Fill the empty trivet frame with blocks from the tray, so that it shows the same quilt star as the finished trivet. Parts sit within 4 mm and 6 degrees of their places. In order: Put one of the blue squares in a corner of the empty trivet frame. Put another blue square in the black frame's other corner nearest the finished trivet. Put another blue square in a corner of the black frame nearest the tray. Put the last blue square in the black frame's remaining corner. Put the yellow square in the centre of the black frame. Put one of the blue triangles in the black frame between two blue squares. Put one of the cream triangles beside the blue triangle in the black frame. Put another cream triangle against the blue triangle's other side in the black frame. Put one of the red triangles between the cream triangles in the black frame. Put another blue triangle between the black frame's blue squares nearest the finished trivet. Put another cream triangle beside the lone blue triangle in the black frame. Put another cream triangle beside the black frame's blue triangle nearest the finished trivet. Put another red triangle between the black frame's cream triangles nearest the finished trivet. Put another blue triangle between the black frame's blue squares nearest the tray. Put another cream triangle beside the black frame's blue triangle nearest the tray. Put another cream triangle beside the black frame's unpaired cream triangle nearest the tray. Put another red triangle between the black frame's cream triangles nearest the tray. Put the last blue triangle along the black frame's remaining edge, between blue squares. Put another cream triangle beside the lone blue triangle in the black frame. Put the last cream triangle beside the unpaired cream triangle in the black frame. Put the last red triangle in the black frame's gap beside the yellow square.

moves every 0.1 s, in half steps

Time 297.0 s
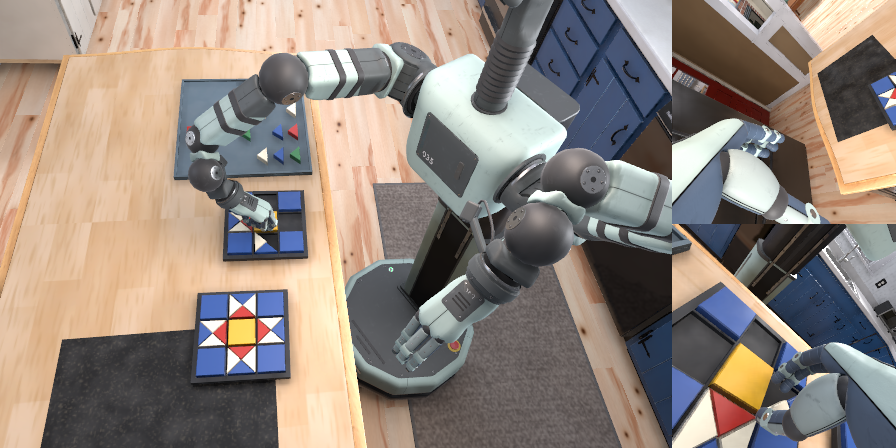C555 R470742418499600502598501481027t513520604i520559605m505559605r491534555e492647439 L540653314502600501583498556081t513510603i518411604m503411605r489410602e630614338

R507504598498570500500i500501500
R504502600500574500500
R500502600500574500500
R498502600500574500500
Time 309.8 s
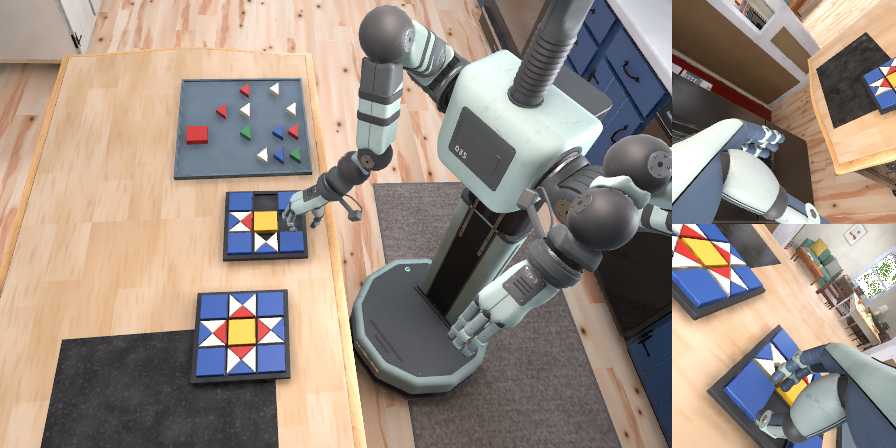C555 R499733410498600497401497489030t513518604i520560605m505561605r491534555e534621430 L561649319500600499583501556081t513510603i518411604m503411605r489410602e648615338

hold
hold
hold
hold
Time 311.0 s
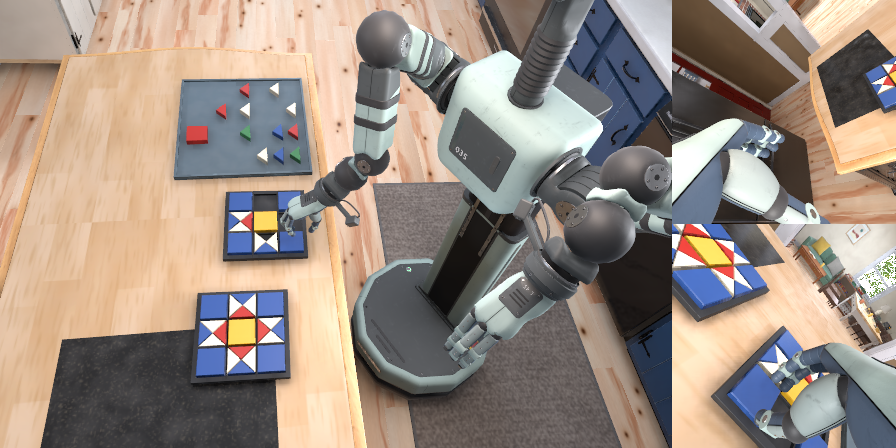C555 R496735409499600499401499489029t513518604i520560605m505560605r491534555e533622431 L557652315501600500583499556081t513510603i518411604m503411605r489410602e647615337

R469500541t500499500i500499500m500501500r501500500
R452502564t500503500i500498500m500498500
R443502582t500499501i500501501m500500501r500500501
R443500596i500501500
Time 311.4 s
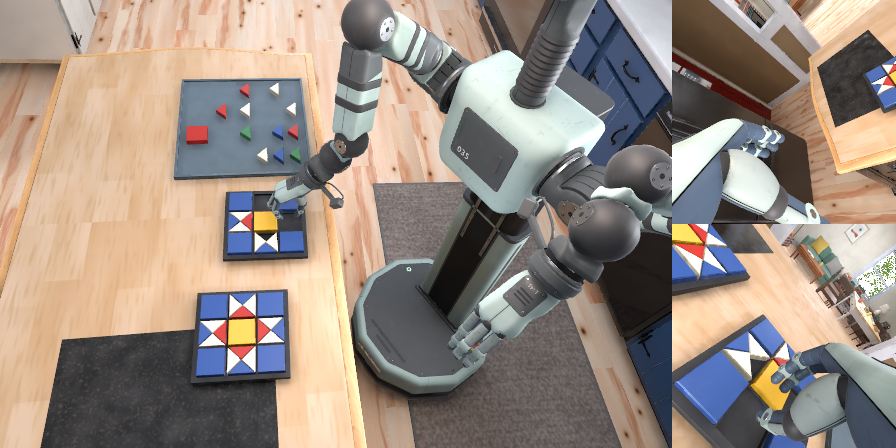C555 R486735421499600499401499489025t513521604i520558605m505559605r492534555e525621442 L558652315501600500583499556081t513510603i518411604m503411605r489410602e647615337

R452500604m500501500
R464498607
R476498609
R486498615502500500500
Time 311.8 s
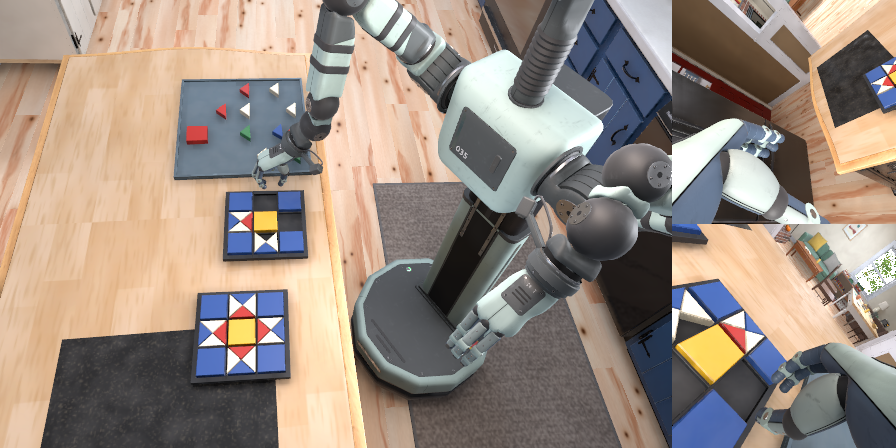C555 R477734444499600499401499489027t513520605i520559605m505559605r492534556e517619465 L558651315501600500583499556081t513510603i518411604m503411605r489410602e648615337

R494500616
R504500620502502500500
R516500624
R530504627e528510603
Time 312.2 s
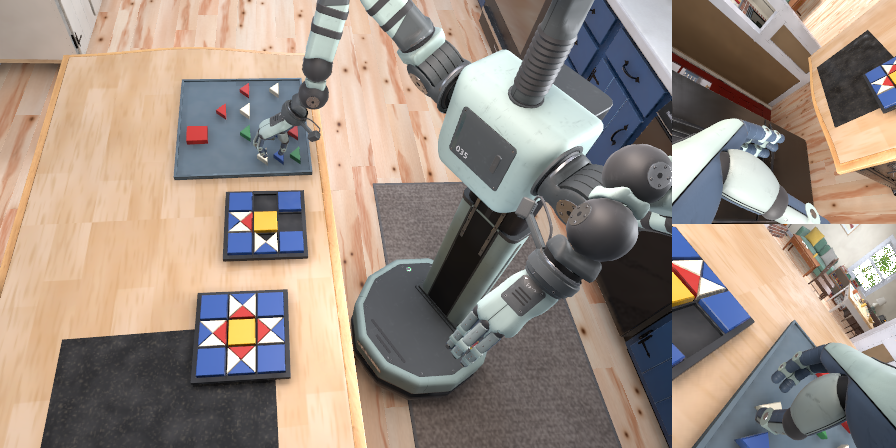C555 R477734470500600499401499490027t513520605i520559605m505559605r492534556e520619493 L558652315501600500583499556081t513510603i518411604m503411605r489410602e648615337

R542510627e520506555
R546518620e499514522
R546526602e478528513
R537532577e466540511
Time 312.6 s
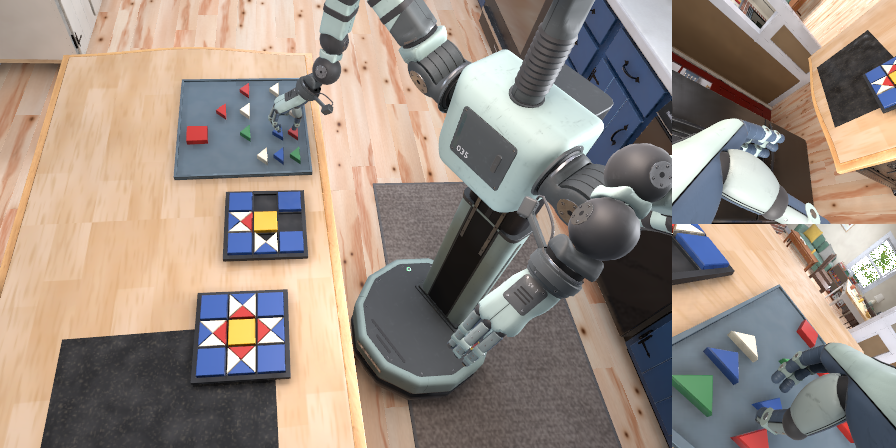C555 R485738494500600499401500490027t513520605i520559605m505559605r492534556e523621502 L558651315501600500583499556081t513510603i518411604m503411605r489410602e648615337

R526534551502500500500e466542507
R517526527e474532503
R510514510
hold
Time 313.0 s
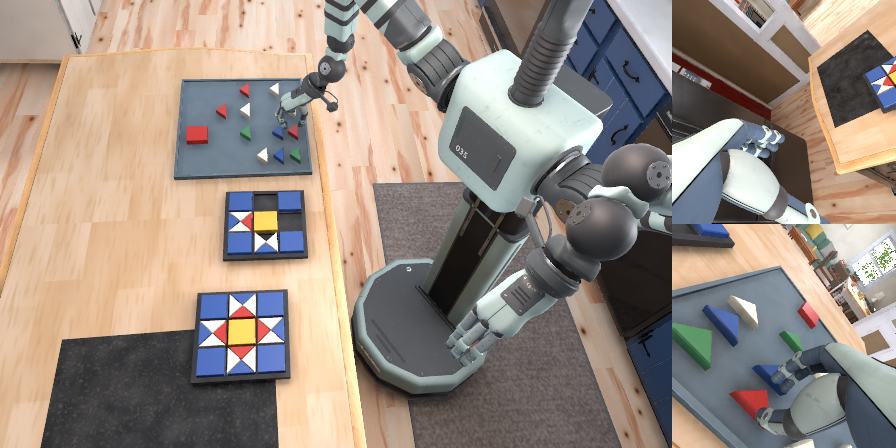C555 R488743501500600500401500490027t513520605i520559605m505559605r492534556e519627505 L558651315501600500583499556081t513510603i518411604m503411605r489410602e648615337

hold
hold
hold
R508508502
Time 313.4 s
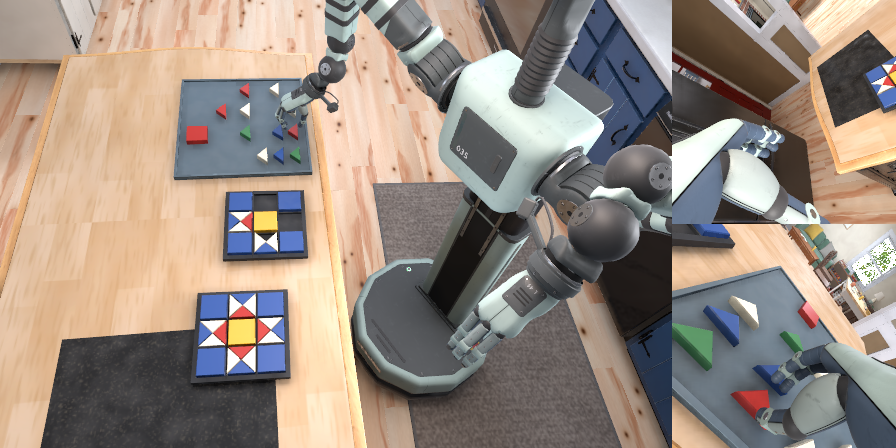C555 R488743501500600500401500490027t513520605i520559605m505559605r492534556e519627505 L558652315501600500583499556081t513510603i518411604m503411605r489410602e648615337

R510514500498502500500
R510518500
R508518500
R506518500
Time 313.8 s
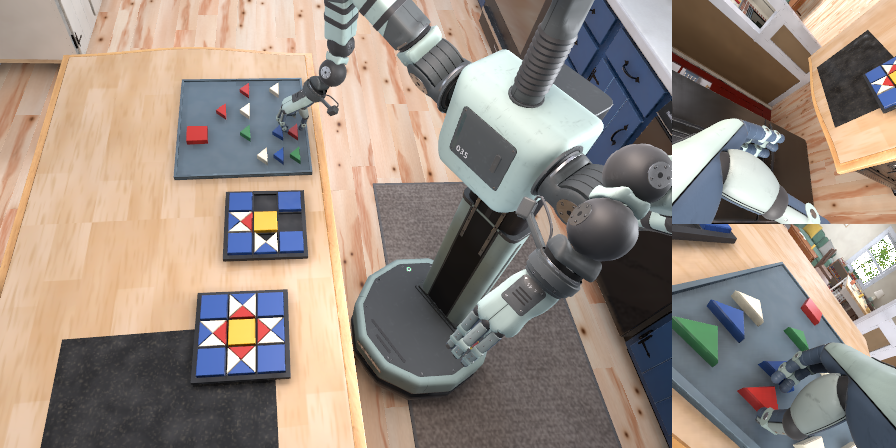C555 R489746501500600499400500491027t513520605i520559605m505559605r492534556e518630507 L558651315501600500583499556081t513510603i518411604m503411605r489410602e648615337

R506514500
R506508502
hold
hold
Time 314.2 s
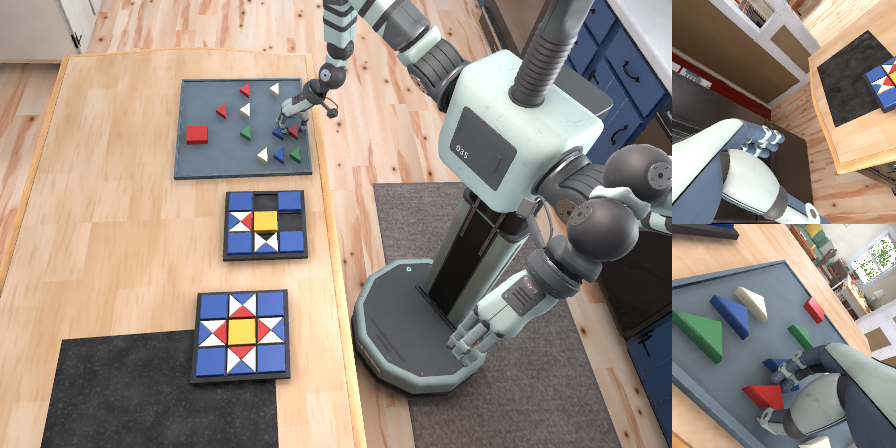C555 R489748501500600500400500491027t513520605i520559605m505559605r492534556e517632508 L558652315501600500583499556081t513510603i518411604m503411605r489410602e648615337

Rt500505500i500497500m500497500
Rt500506500i500496500m500496500
Rt500506500i500496500m500496500
Ri500495500m500495500
Rt500503499i500499500m500499500
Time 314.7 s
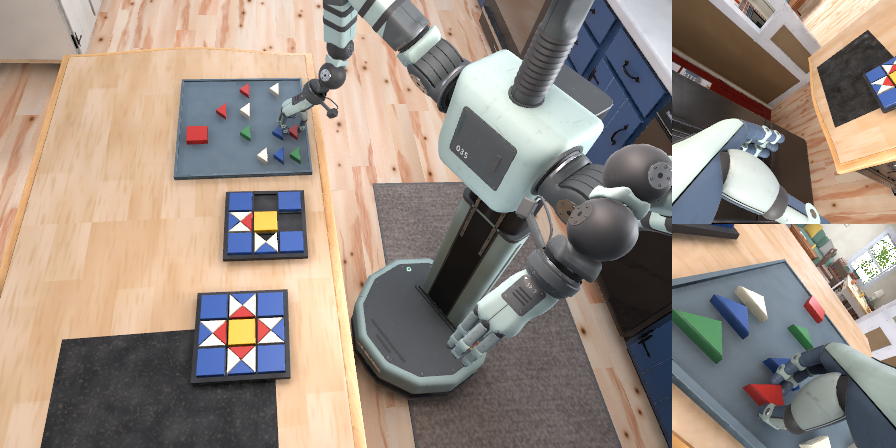C555 R489748501500600500400500491019t513524605i520555606m505555605r492534556e517632508 L558652315501600500583499556081t513510603i518411604m503411605r489410602e648615337

Rt501508498i499498499m500498499r500500498
Rt501510497i499497499m500498499
Rr500500497
R506498500t500509498i499495499m500495499
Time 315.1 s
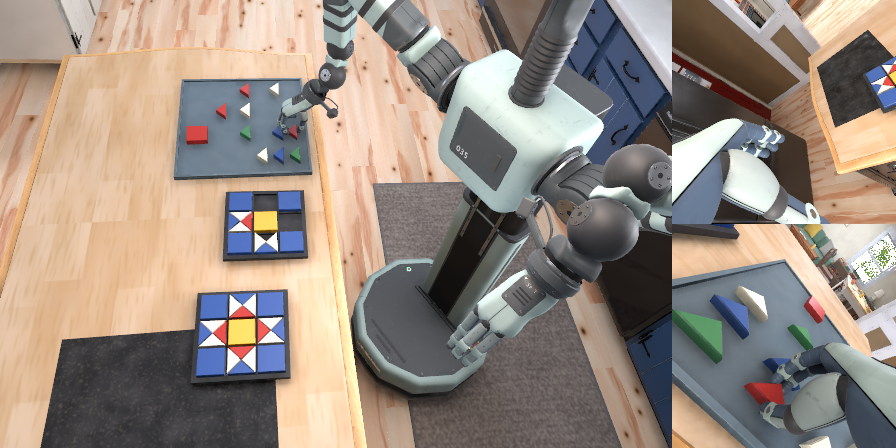C555 R489748501500600500400500491018t513526604i520556605m505556605r492534553e517632508 L558652315501600500583499556081t513510603i518411604m503411605r489410602e648615337

R506490500i499494499m500495498r500500498
R506482500r500500498
R506474500r500500498
R506472492500494502500
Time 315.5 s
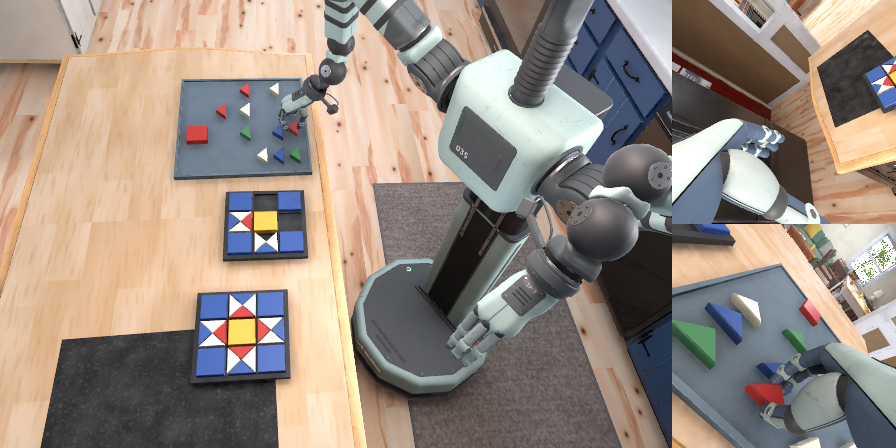C555 R489744501500600500400500491018t512525605i520555606m505555605r492534551e518629506 L558652315501600500583499556081t513510603i518411604m503411605r489410602e648615337

R505474480500488500500r500500498
R501482458500478500500
R496490432500464500500
R491498406500452500500r500501498
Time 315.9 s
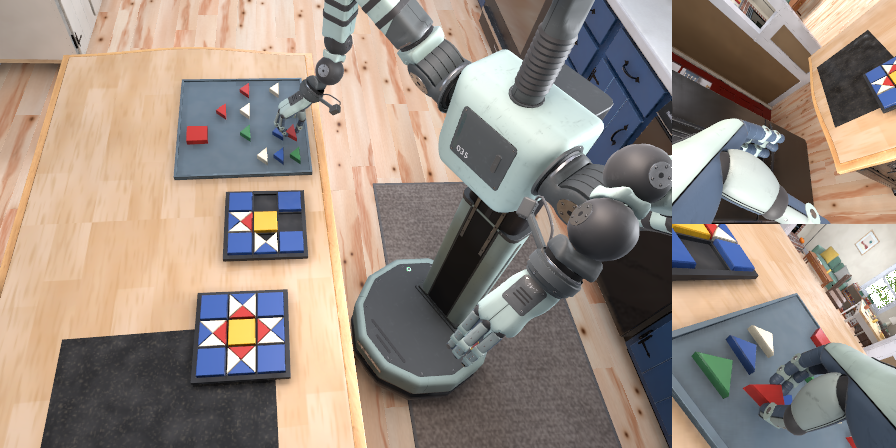C555 R487740490500600500404500471018t512525605i520555606m505555605r492534549e519625501 L558651315501600500583499556081t513510603i518411604m503411605r489410602e648615337

R488500388500444502500
R486500378500438502500
R486500374500436500500
R486500376500436500500r500501499
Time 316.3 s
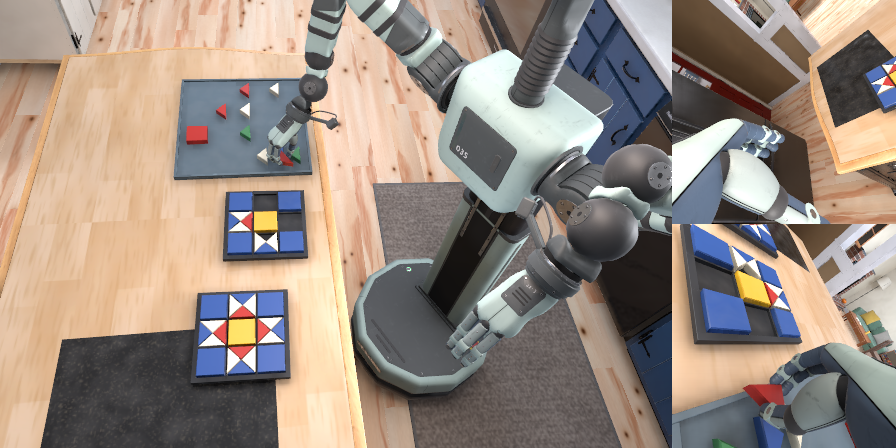C555 R483741464500600500427500432018t512525605i520555606m505555605r492535548e515625492 L558652315501600500583499556081t513510603i518411604m503411605r489410602e648615337

R486500374500436502500
R488500374500436502500
R488500372500436500500
R486500374498436500500
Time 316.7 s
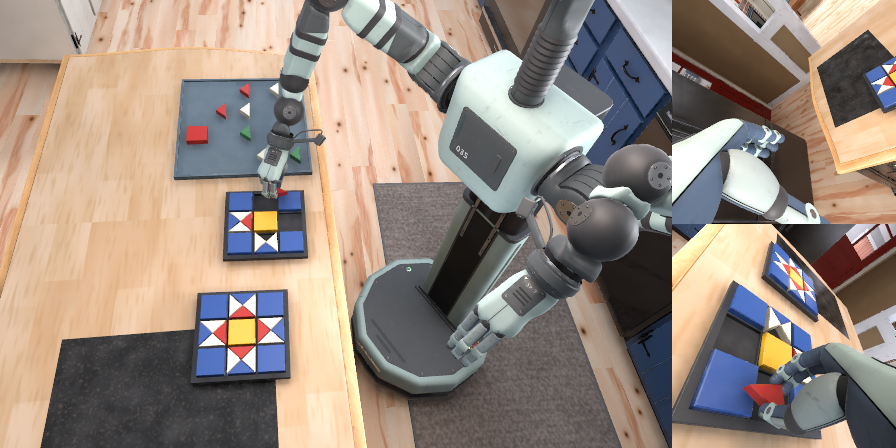C555 R480741441500600500460500409018t512525605i520555606m505555605r492536547e510627476 L558652315501600500583499556081t513510603i518411604m503411605r489410602e648615337

R486500376498438500500
R488500386500444500500
R491502404500452500500
R496504430498464500500
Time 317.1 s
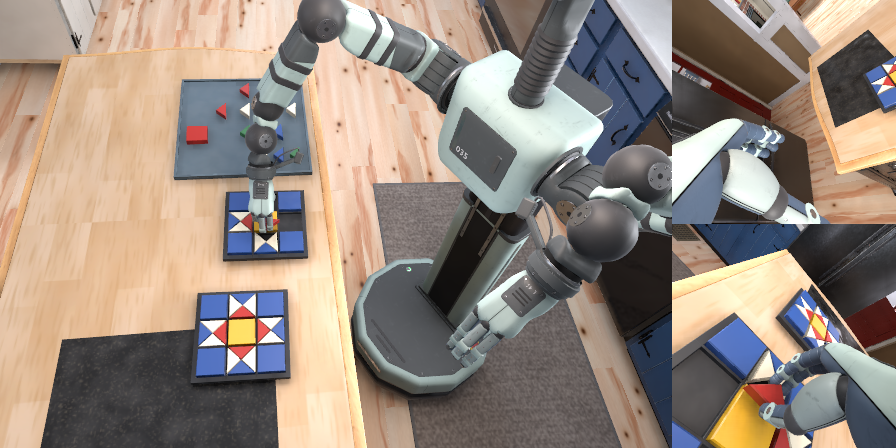C555 R476741417500600500500500400018t512525605i520555606m505555605r492536547e507634461 L558652315501600500583499556081t513510603i518411604m503411605r489410602e648615337

R501506460498478502500
R501506482498490502500
hold
R504502498500500500500
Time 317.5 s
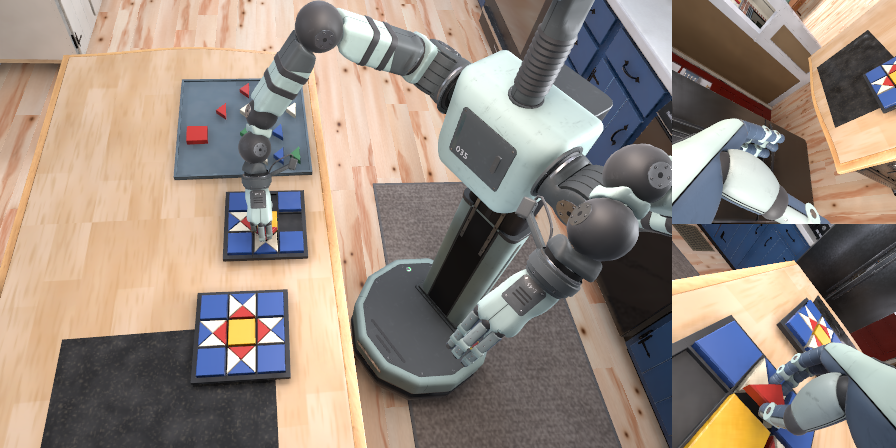C555 R475742412500600499510499401018t512525605i520555606m505555605r492536547e506637458 L558651315501600500583499556081t513510603i518411604m503411605r489410602e648615337

hold
hold
hold
Rt502509497m500497499
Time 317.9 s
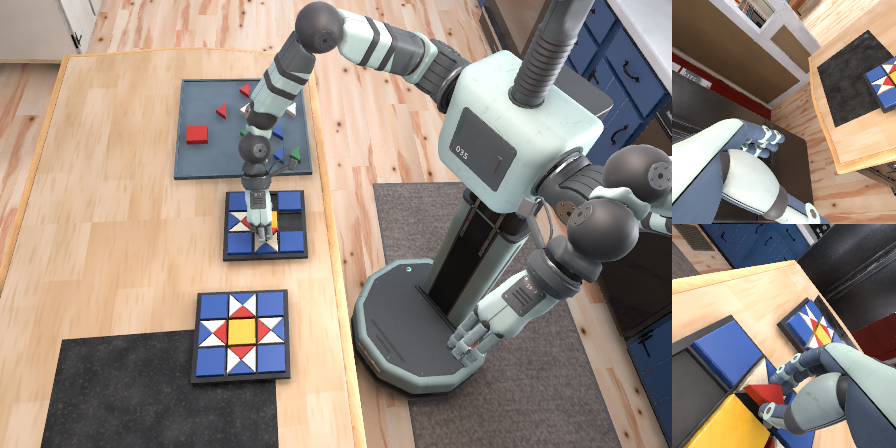C555 R475742411500600500510500401018t512525605i520555606m505555605r492536547e506637458 L558652315501600500583499556081t513510603i518411604m503411605r489410602e648615337

hold
R506498500
R508498498
hold
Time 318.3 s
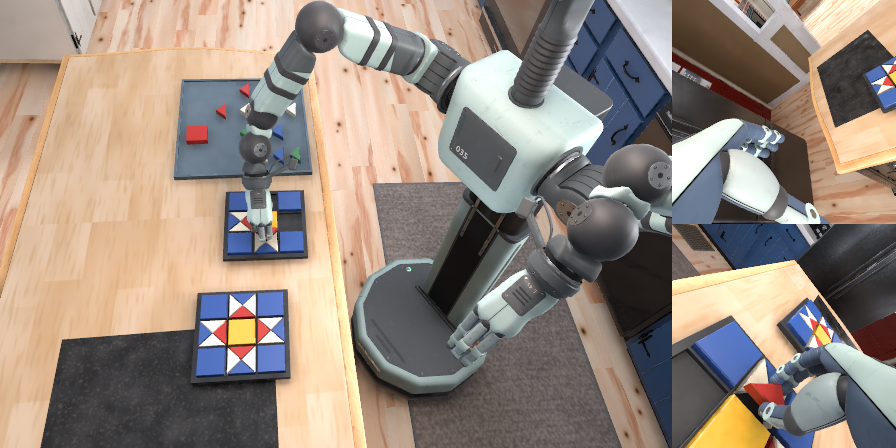C555 R475742411500600500510500401018t513525604i520555606m505555605r492536547e506637458 L558651315501600500583499556081t513510603i518411604m503411605r489410602e648615337

hold
hold
R504502502498498498500
R502504506496496498500
R502508506
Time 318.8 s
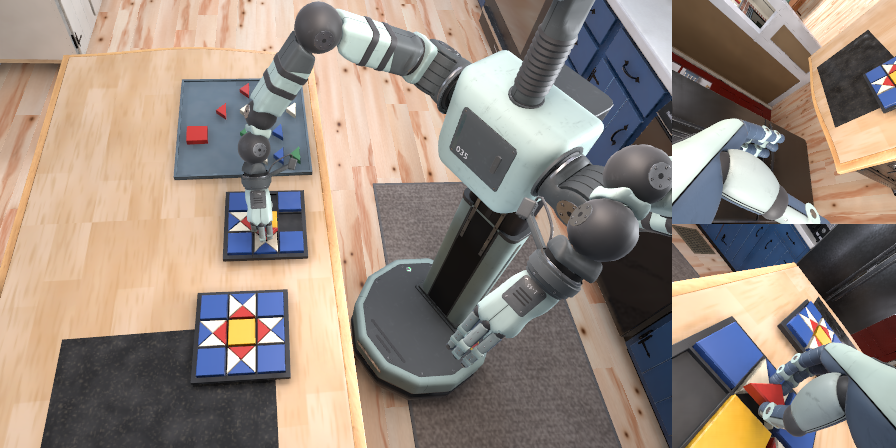C555 R475742412501600498512498401018t513525604i520555606m505555605r492536547e506638459 L558652315501600500583499556081t513510603i518411604m503411605r489410602e648615337

R502510502
R504508498
R506506496
R506504496
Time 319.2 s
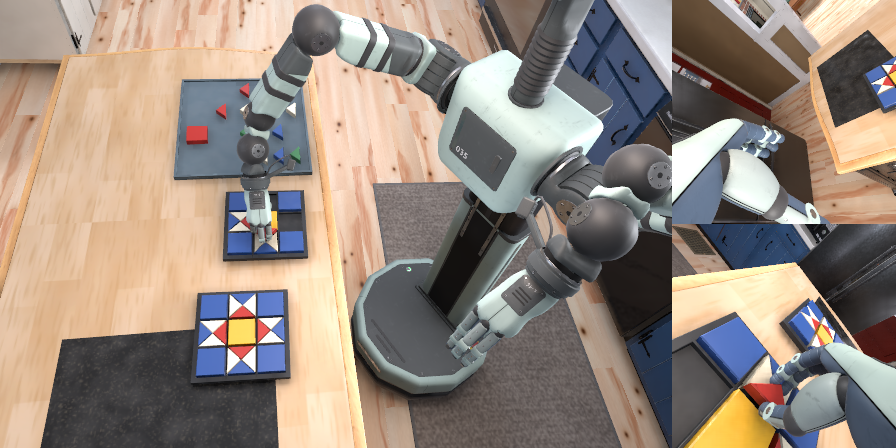C555 R475744412501600498512498401018t513525604i520555606m505555605r492536547e505640459 L558652315501600500583499556081t513510603i518411604m503411605r489410602e648615337

R506502496t500509498m500496499
R506502498
hold
hold
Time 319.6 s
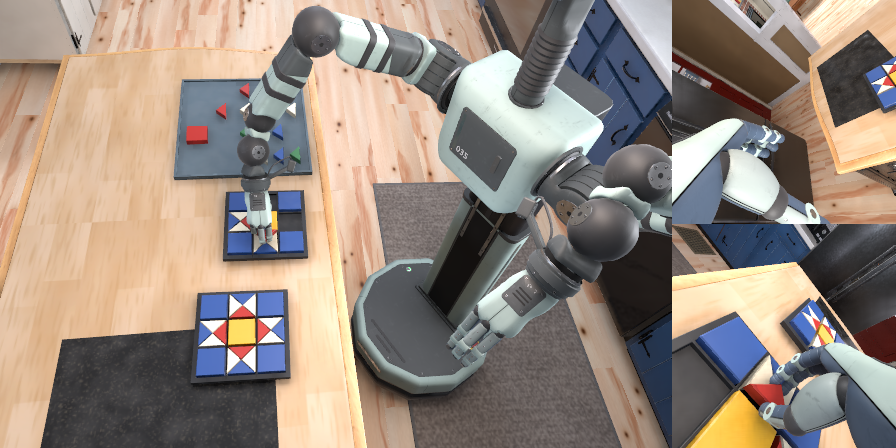C555 R475744412501600498512498401018t513525604i520555606m505555605r492536547e505640458 L558652315501600500583499556081t513510603i518411604m503411605r489410602e648615337

hold
Rt500504499i500497499m500498499
Rt501500500i500499500m500499500
Rt500499500i500501500m500501500
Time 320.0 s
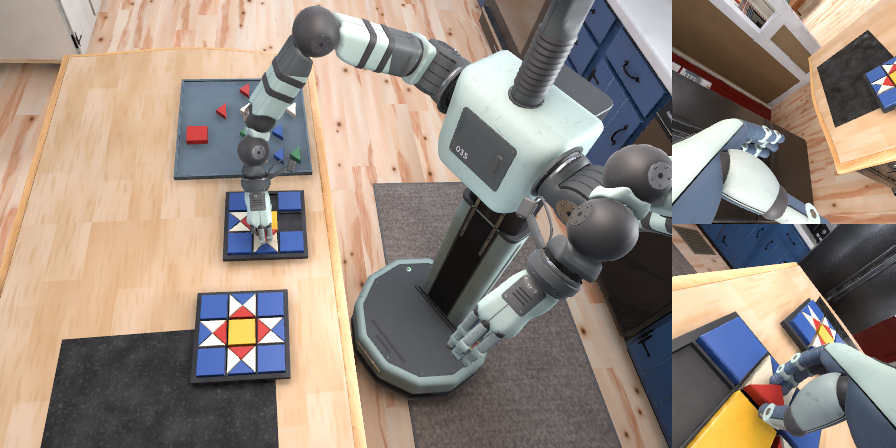C555 R475744412501600498512498401019t513524605i520556606m505556605r492536547e505640458 L558652315501600500583499556081t513510603i518411604m503411605r489410602e648615337

hold
Rt500499500i500502500m500502500
Rm500502500
Rt500495500i499505500m500505500
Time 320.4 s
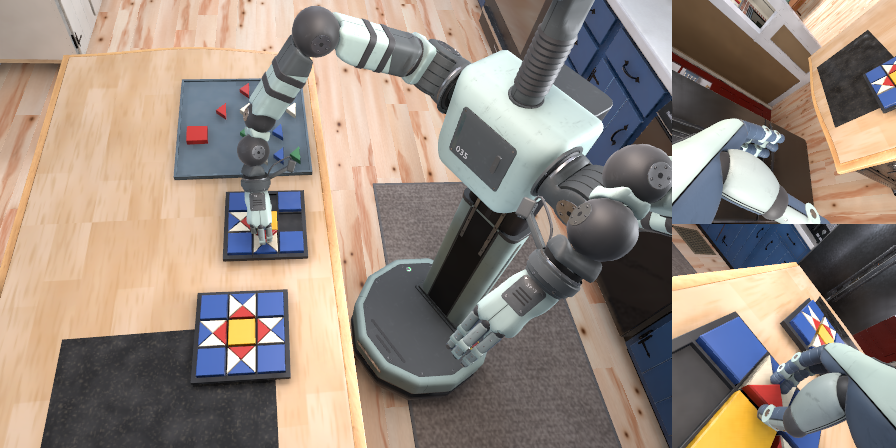C555 R475744412501600498512498401022t513523605i520558606m505558605r492536547e505640458 L558652315501600500583499556081t513510603i518411604m503411605r489410602e648615337

Rt500495500i500504500r500499504
Rm500502500
Rr500500505
Rr500499505
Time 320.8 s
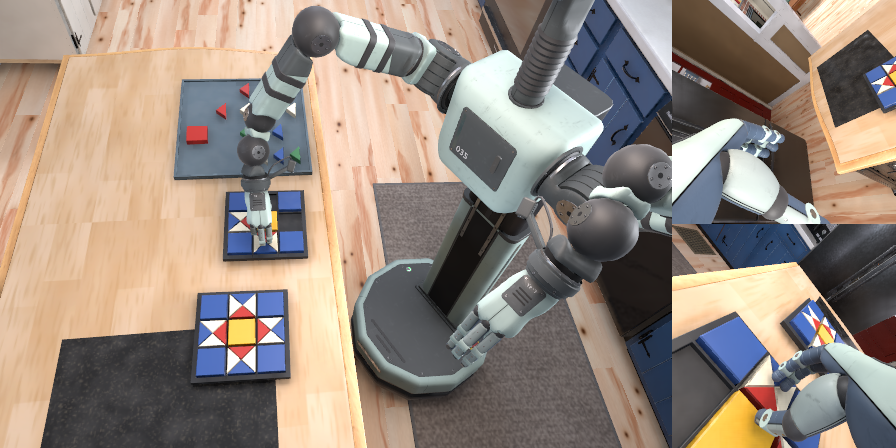C555 R475744412501600498512498401030t512518605i520562606m505561605r492535551e505640458 L558652315501600500583499556081t513510603i518411604m503411605r489410602e648615337

hold
R506498498r500499503
R506494498
R506492500
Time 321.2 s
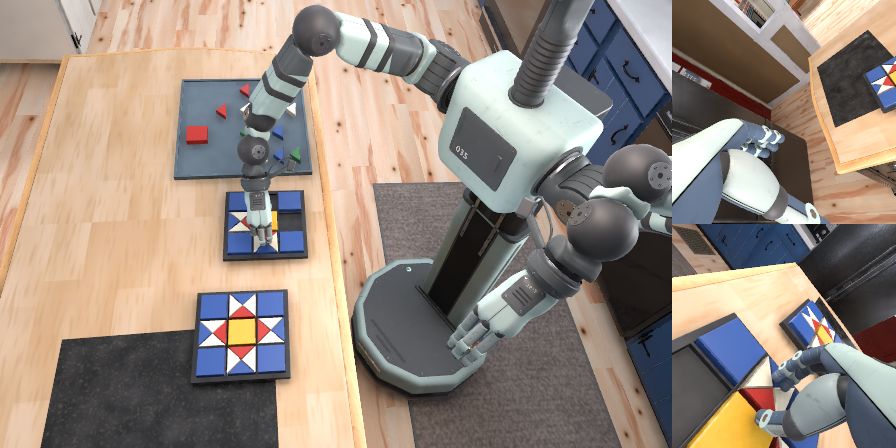C555 R475744411501600498512498401031t512518605i520562606m505561605r492534555e505640458 L558652315501600500583499556081t513510603i518411604m503411605r489410602e648615337

R506488500
R504488508500504498500i500499500
R505492518500510498500
R505496540500520500500
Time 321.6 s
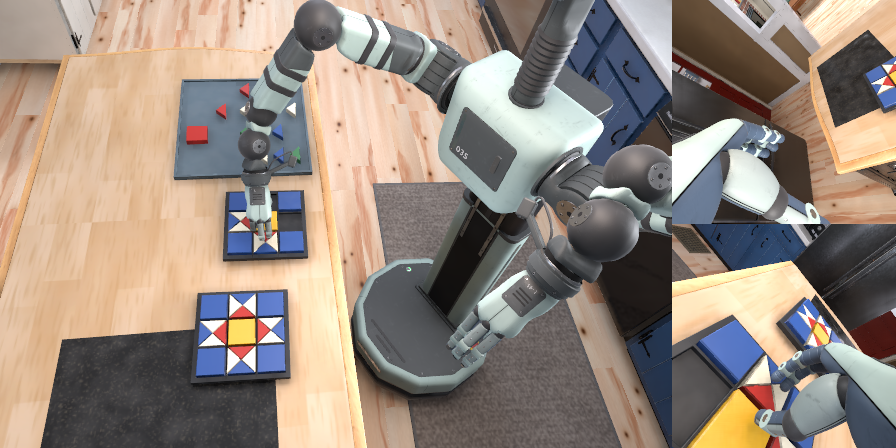C555 R475742414502600498507498400030t512518605i520561606m505561605r492534555e506637460 L558652315501600500583499556081t513510603i518411604m503411605r489410602e648615337

R508498564500532500500
R507498588500544500500
R508500606500552500500
R508500616502556500500
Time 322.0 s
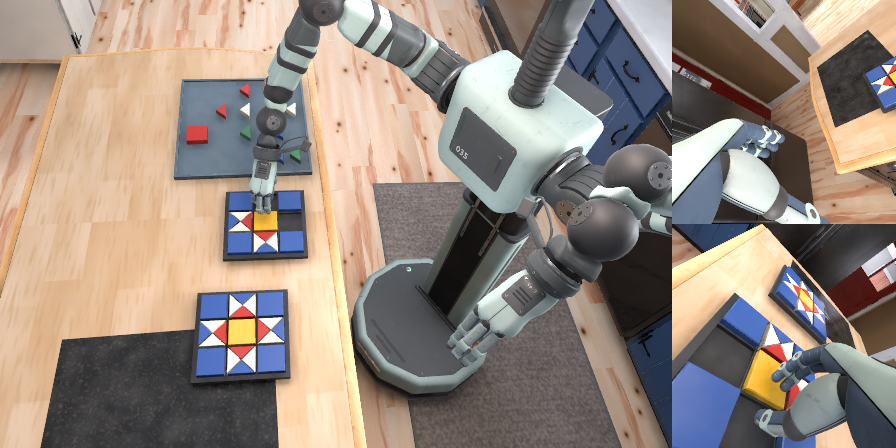C555 R476742434501600498474498404030t512518605i520561606m505561605r492534555e507632472 L558651315501600500583499556081t513510603i518411604m503411605r489410602e648615337

R508500616502558500500
R508500616502558500500
R508502618502558500500
R508500618500558500500
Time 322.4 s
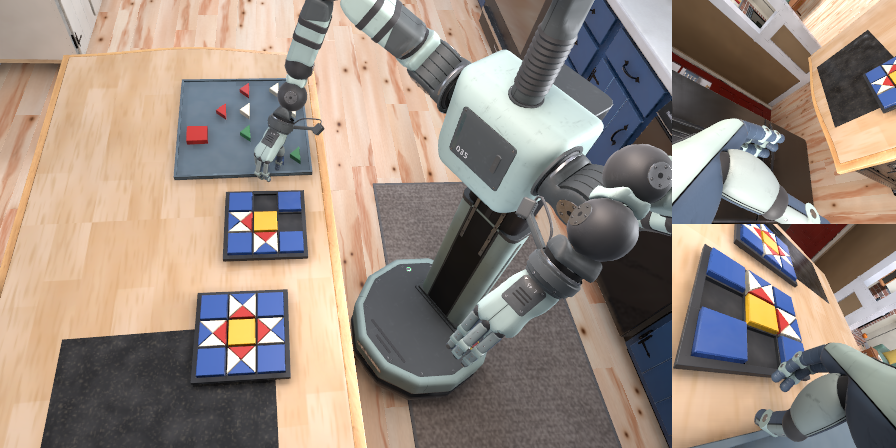C555 R476742459501600499436499423030t512518605i520561606m505561605r492534555e511628487 L558652315501600500583499556081t513510603i518411604m503411605r489410602e648615337

R508500618500558500500
R508500618502558500500
R508500618502558500500
R508502610502554500500
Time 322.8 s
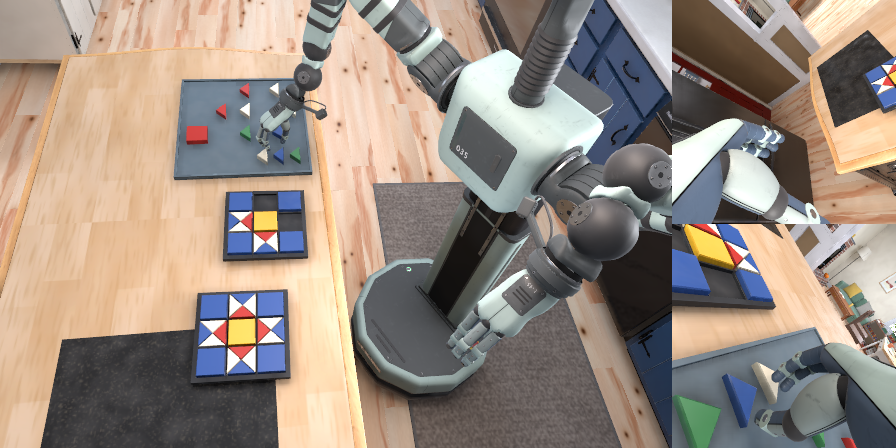C555 R477741484500600499410500457030t512518605i520561606m505561605r492534555e516626498 L558651315501600500583499556081t513510603i518411604m503411605r489410602e648615337

R509502598502548500500
R507504578502538500500
R506506552500526500500
R505506530500514500500
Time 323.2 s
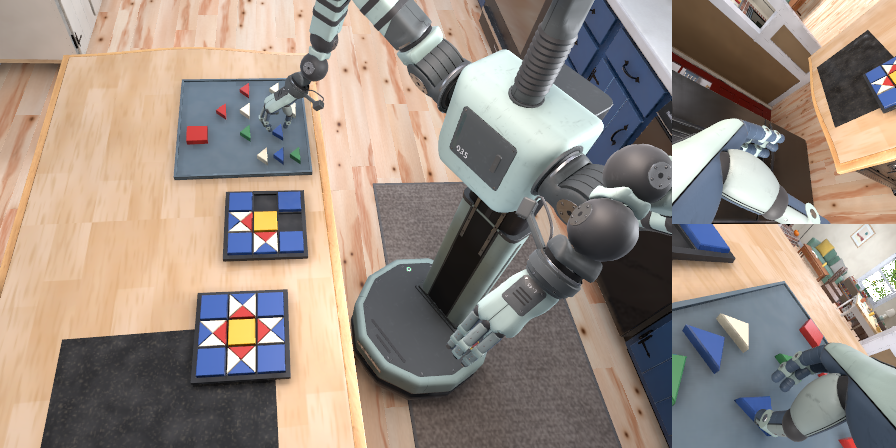C555 R478742498500600499402500479030t512518605i520561606m505561605r492534555e518627502 L558651315501600500583499556081t513510603i518411604m503411605r489410602e648615337

R506504512
R506502502
R506502500
hold
R504500500500500502500
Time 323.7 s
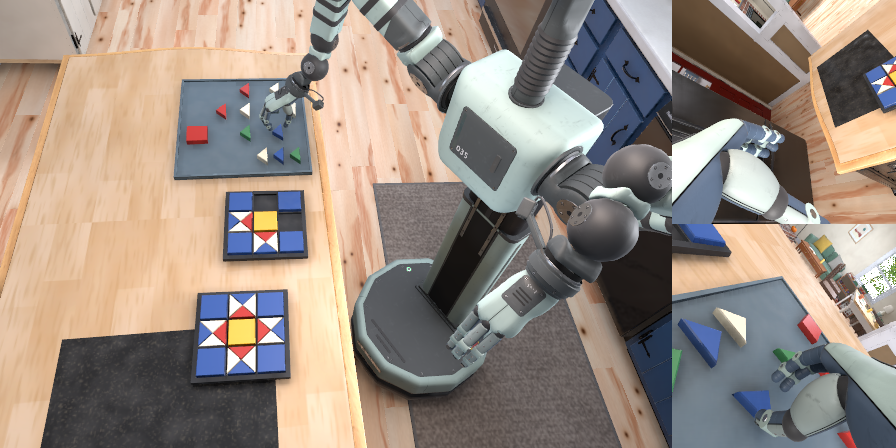C555 R478743499500600499402500481030t512518605i520561606m505561605r492534555e518627503 L558652315501600500583499556081t513510603i518411604m503411605r489410602e648615337

hold
hold
R506508500502500500500
R504514500502502500500
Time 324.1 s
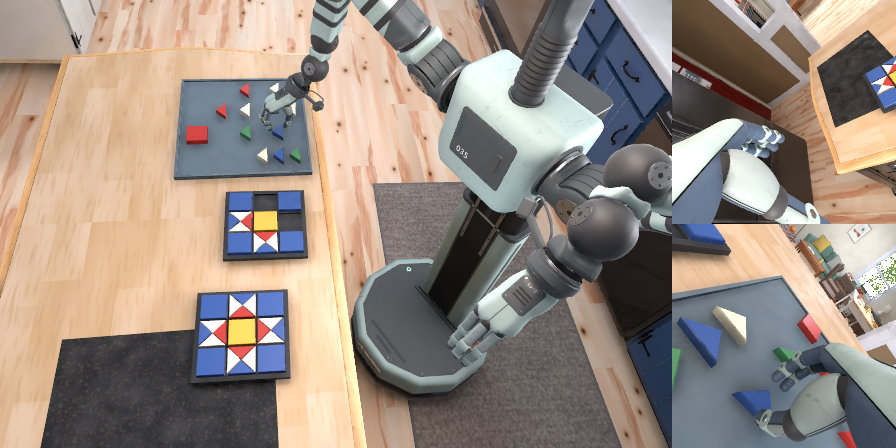C555 R478744499500600500402500482030t512518605i520561606m505561605r492534555e518628503 L558651315501600500583499556081t513510603i518411604m503411605r489410602e648615337

R504518500
R504518502
R506518502
R506516500
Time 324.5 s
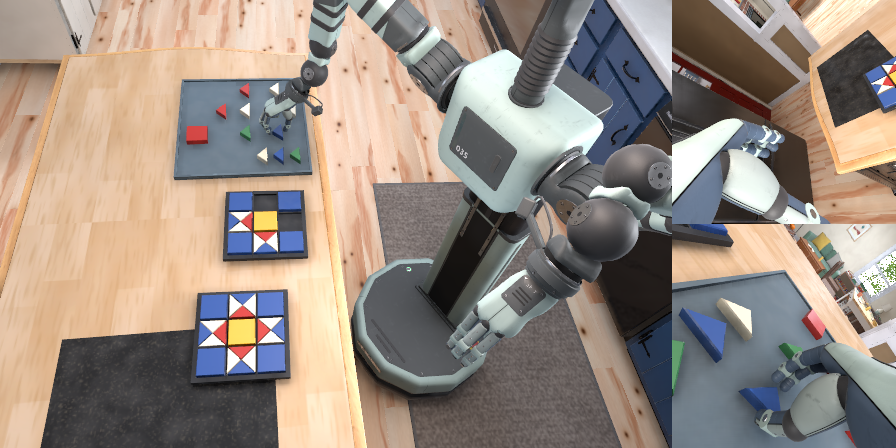C555 R478747500500600500402500483030t512518605i520561606m505561605r492534555e516631504 L558652315501600500583499556081t513510603i518411604m503411605r489410602e648615337

hold
R506504500
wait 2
Rt500503500i500497500m500498500
Rt500506500i500493500m500495500
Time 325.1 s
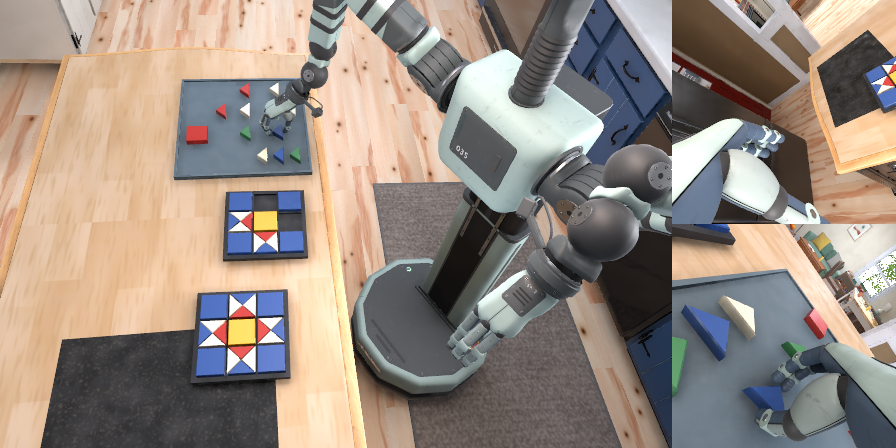C555 R478748499500600500402500483029t512518605i520560606m505560605r492534555e515632505 L558652315501600500583499556081t513510603i518411604m503411605r489410602e648615337

Rm500495500
Rt500505500i500493500m500495500
Ri500493500m500495500
Rt500502499i499497499m500499499
